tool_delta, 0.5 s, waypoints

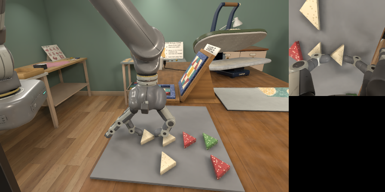R 0 316 465, -1 100 0, -99 -1 14, 36, tips 0 -31 158, 30 124 157, 0 29 160, -30 119 162. Base. Camera 340, -1 36 93, 100 4 0

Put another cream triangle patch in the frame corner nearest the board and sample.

R500500502500500500495t500504500i500500500m500496500r500505495 B500500500
